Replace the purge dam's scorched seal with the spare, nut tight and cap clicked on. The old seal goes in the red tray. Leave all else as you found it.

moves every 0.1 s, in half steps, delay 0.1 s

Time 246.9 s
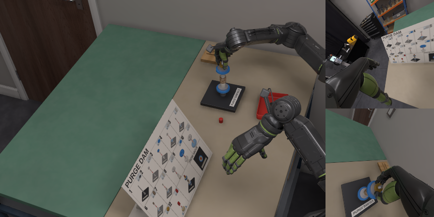C545 R532812628500600500473500596018t513528624i524561625m506562625r490541557l479541552e605788636 L535769466500600500598500522096t515512623i521394624m504394625r487393622l472396602e600759418

hold
Rt504516495i498492497m499491496
Rt501506499i499497499m500497499r501500500
Rt499499500i500501500m500501500l500499501
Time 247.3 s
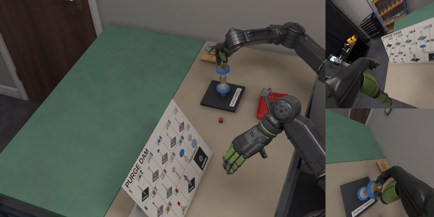C545 R532812628500600500473499596019t514528624i524562626m506562625r490542556l478542551e605788636 L535769466500600500598500522096t515512623i521394624m504394625r487393622l472396602e600759418

Rt499497500i500503500m500503500
R501496496498490499500t499495500i500504500m500504500
R501498498498454499500t501495500i500507500m500505500r499500503l501498502
R503498499500416500500t502499500i500505500m500505499r499499504l501498503
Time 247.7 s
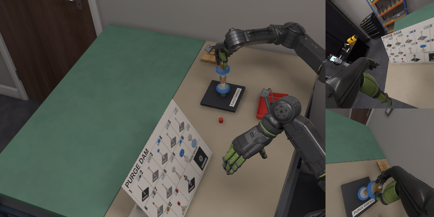C545 R532811627500600500466500594027t513524624i524566626m506567626r491542557l478541552e608788638 L535769466500600500598500522096t515512623i521394624m504394625r487393622l472396602e600759418

R506498500502400501500m500503499r500499507l501498503
R506496500500396500500m500500499r500499505l500500505
R504496499500396500500m500499500r500500504l500501503e560516515
R503496499499396502500l500501503
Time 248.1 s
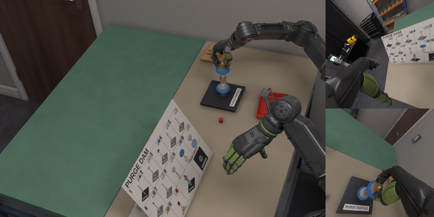C545 R532812628501600500412501547031t514524624i524570626m506570625r490540564l479539557e622791642 L535769466500600500598500522096t515512623i521394624m504394625r487393622l472396602e600759419

R501496498499396502500r500500502
R500496500499396502500
R502498501497396501500
R503498499497396501500
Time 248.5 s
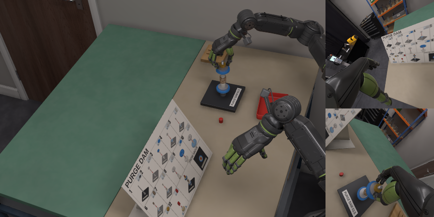C545 R532812628501600501404501472031t515524624i524570626m506570625r490540566l479540559e623792642 L535769466500600500598500522096t515512623i521394624m504394625r487393622l472396602e600760419

R503498499499396502500
R503498499499396502500e424476476
R501498496499394502500
R501496496499402502500e408468459
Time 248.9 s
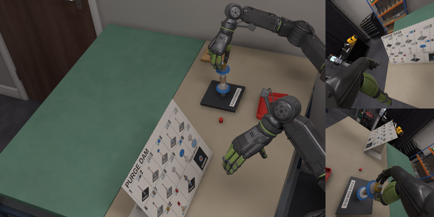C545 R532811628500600500451500413031t515524624i524570626m506570625r490540566l479540559e607787638 L535769466500600500598500522096t515512623i521394624m504394625r487393622l472396602e600759418

R503498497500440500500
R504494499502478501500
R506498500
hold
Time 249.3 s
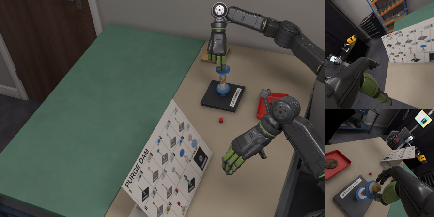C545 R532811628500600500487499401031t515524624i524570626m506570625r490540566l479540559e600785634 L535769466500600500598500522096t515512623i521394624m504394625r487393622l472396602e600759418

hold
hold
Rt500505500i500494500m500496500
R503498499500502500500
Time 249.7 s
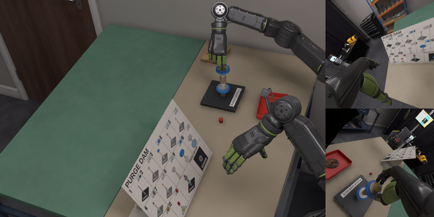C545 R532811628500600500486500401030t515524624i524569626m506569625r490540566l479540559e600785634 L535769466500600500598500522096t515512623i521394624m504394625r487393622l472396602e600759418

Rt500505500i499494500m500496500
Rt500499500i499494500m500496501
Ri500499500m500496501
R503498497500508500500i500499499m500495500
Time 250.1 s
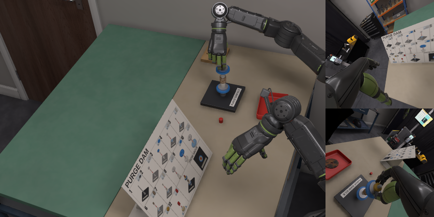C545 R532811628500600500486500401023t514526625i524564626m506564626r490540566l479540559e600785634 L535769466500600500598500522096t515512623i521394624m504394625r487393622l472396602e600759418

R503498499502544501500m500494500
R502496501502584501500m500494500
R506496500500602500500t501509498i499495499m500497498r500500499
R507494498497604501500t502517496i499491498m500494496r500500497l500500498
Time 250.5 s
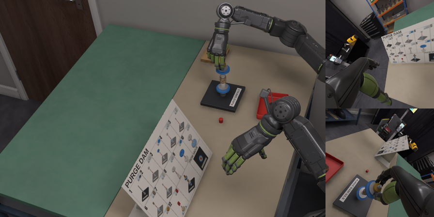C545 R532812628501600501439501421021t514526624i524563625m506560627r490540566l479540559e614789640 L535769466500600500598500522096t515512623i521394624m504394625r487393622l472396602e600759418

R504496499499604502500t503523493i498488497m499489494l501500497
R503494499500604500500m499488494r500500497
R503494497500604500500i498488496m499487494r500500497l501501498e530512505
R501494496499604502500m500487494r500500497l500500498
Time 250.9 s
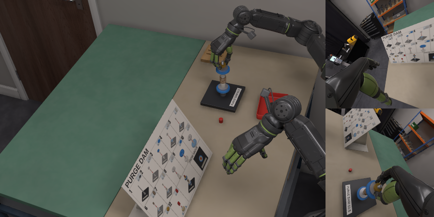C545 R532812628501600500403501476018t514528624i524562626m505561626r490540563l479540557e625792643 L535769466500600500598500522096t515512623i521394624m504394625r487393622l472396602e600759419

R503494497499604502500r500500497l500500498
R502494494500604500500
R502496494501604498500m500488494r500501497l500501498
R502496494503604499500e428482482
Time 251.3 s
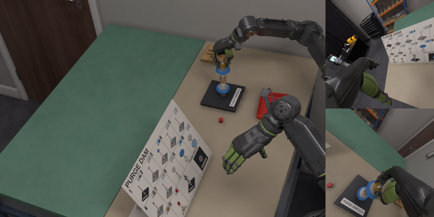C545 R532812628500600499419501559018t513528624i524561625m506560626r490540559l479540554e619791641 L535769466500600500598500522096t515512623i521394624m504394625r487393622l472396602e600760419

R500496494503604499500
R500496494501598498500r499501498l500501498e423476472 Le499498502
R500496494500560500500t506522493
R500494494502522501500
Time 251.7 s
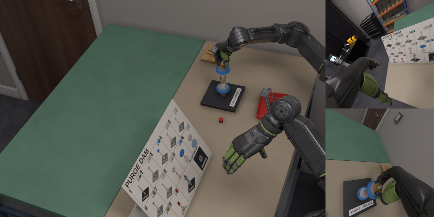C545 R532812628500600500469500595018t512528624i524561625m506561626r490542557l478541552e606787637 L535769466500600500598500522096t515512623i521394624m504394625r487393622l472396602e600759418

Rt507521494m499487494r500502499
hold
Rt505516496i498492497m500490496r500501500
Rt501506499i499497499m500497499r500499500
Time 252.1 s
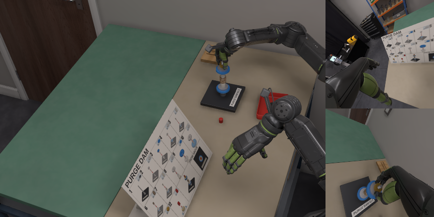C545 R532812628500600501473499596019t513528624i524562625m506561626r490543556l478542551e605787637 L535769466500600500598500522096t515512623i521394624m504394625r487393622l472396602e600759419

Rt500499500i500501500m500501500
R500496494498496499500t500497500i500503500m500503500
R499496496498490499500t500495500i500505500m500505500
R501496496500456500500t501495500i500507500m500507499r500499504l500498504
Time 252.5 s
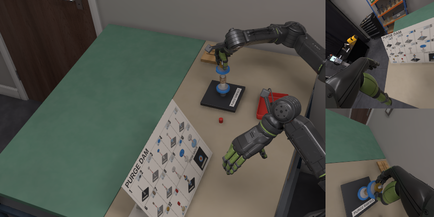C545 R532812627500600500466500594028t512524624i524566625m506567626r490542556l478542551e605787637 L535769466500600500598500522096t515512623i521394624m504394625r487393622l472396602e600759418

R503496497500418500500t502499500i500505500m500506498l500499503
R506496500500400500500t502501500i500502500r500499507l501497504
R506496502500396500500m501500500l501499504
R504496501501394503500m500498501l501499504
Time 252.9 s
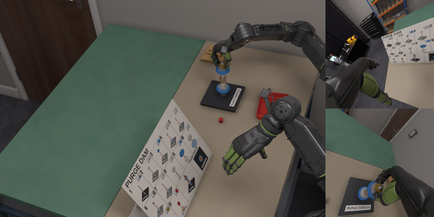C545 R532812628501600500417501556032t514524624i524570625m506571625r490541563l479539556e619791641 L535769466500600500598500522096t515512623i521394624m504394625r487393622l472396602e600759419

R503496499499396502500r500500502
R503496499499396502500r500500502l500500502
R501496498499396502500
R502496501499396502500
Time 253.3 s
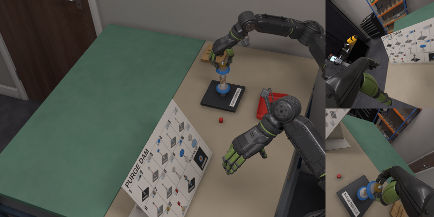C545 R532812628501600501404501472030t514524624i524569625m506569626r490541565l479539559e624792643 L535769466500600500598500522096t515512623i521394624m504394625r487393622l472396602e600759419

R503498499499396502500
R503498499499396502500
R501498498499394502500
R501498496499396502500e408470467
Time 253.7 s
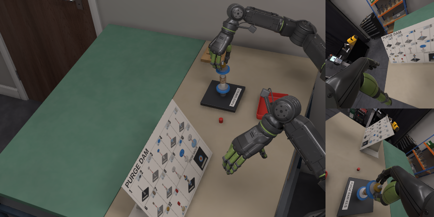C545 R532812628500600500452500413030t514524624i524569625m506569626r490541565l479539559e612789640 L535769466500600500598500522096t515512623i521394624m504394625r487393622l472396602e600759419

R501498496500402500500
R503494497500440500500
R505498497500478500500
hold
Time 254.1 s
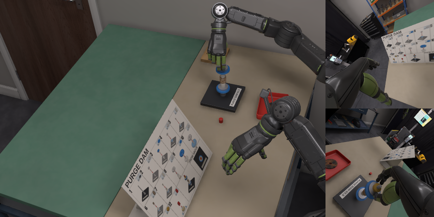C545 R532812627500600499486499401031t514524624i524569625m506569626r490541565l479539559e600785634 L535770466500600500598500522096t515512623i521394624m504394625r487393622l472396602e600759418

hold
hold
hold
Rt501505500i500495500m500494500
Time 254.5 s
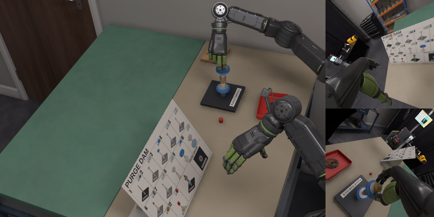C545 R532812628500600499486499401030t514524624i524569625m506569626r490541565l479539559e600785634 L535769466500600500598500522096t515512623i521394624m504394625r487393622l472396602e600759418

hold
Ri500494500m500494500
R503498499502502501500t500499500i500494500m500494500
R503498497i500496500m500494500
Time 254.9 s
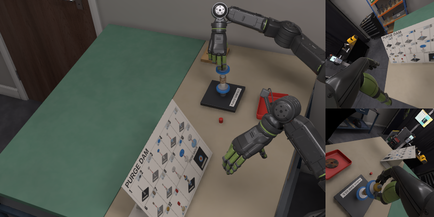C545 R532812628500600500485500401022t515526625i524564626m506562626r490541565l479539559e600785634 L535769466500600500598500522096t515512623i521394624m504394625r487393622l472396602e600759418

R503498497500508500500t500501499i499498499m500499499
R504498501500544500500t501511498i499496499m500497498l500500499
R504496501500582500500t502518496i499493498m500495497r500500497l501500497
R506496500500600500500t503519495i499491497m500493497
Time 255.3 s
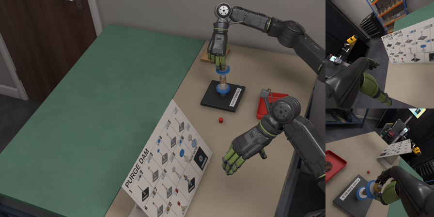C545 R532812628500600501456501410019t514528624i524563626m506561625r490541565l479539558e609788638 L535769466500600500598500522096t515512623i521394624m504394625r487393622l472396602e600759418

R505496497500604500500t503518494i498489496m500492496r500500497l501501497
R503496497500606500500t504520494i497488496m499490496r500500497l501501497
R504494495499604502500t505520494m499490495
R504494495499604502500t506520494r500500497l500500498
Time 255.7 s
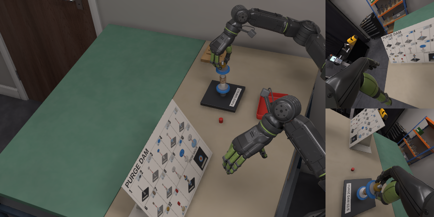C545 R532812628501600501406501467018t512529624i524562626m506560625r490541561l479540554e624792642 L535769466500600500598500522096t515512623i521394624m504394625r487393622l472396602e600759418

R504494495500604500500t507521494m500491496l500500498
R502494494500604500500r500501497l500500498
R502496494500604500500
R500496492500604500500
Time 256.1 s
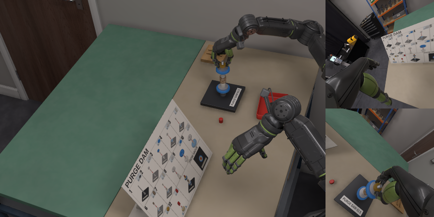C545 R532812628501600500410501543018t513529624i524563626m506560625r490541558l479540552e622791642 L535769466500600500598500522096t515512623i521394624m504394625r487393622l472396602e600759418

R500496492500604500500r499501498l500501499
R498496493500604500500e420480475 Le499500502
R498496493503598499500
R498494493503562499500t508521493r500501499l500501500
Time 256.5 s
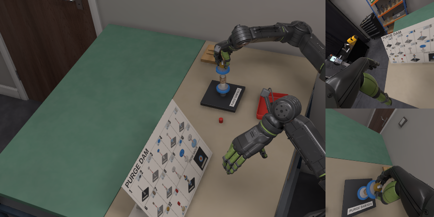C545 R533812628500600500463500593018t512529624i524563626m506560625r490542556l478541551e608788638 L535769466500600500598500522096t515512623i521394624m504394625r487393622l472396602e600759418

hold
hold
hold
Rt506516496i498490497m500493497
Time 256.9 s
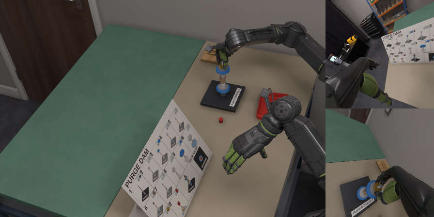C545 R533812628500600500473500596018t513529624i524563626m506561625r490543556l478542551e605787637 L535769466500600500598500522096t515512623i521394624m504394625r487393622l472396602e600759419

Rt502505499i499497499m500498499
R495496494500498500500t500499500i500501500m500501500
R498496493500490500500t500497500i500503500m500503500
R497496495500454500500t501495500i500505500m500504500
R501496496500418500500t502495500i500506500m500506499r500498504l501498502
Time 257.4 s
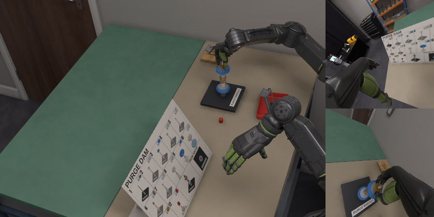C545 R531812627501600500451500587027t512524624i524567626m506566626r490543556l478542551e608788638 L535770466500600500598500522096t515512623i521394624m504394625r487393622l472396602e600759418

R506496500499400502500t502499500i500504500m501506499r500499504l501498505
R506496500499396502500t502501500i500501500m501504500r500498507l501498505
R504496499499396502500m501500500l500499502
R503496499499396502500m500499500r500500503l500500502
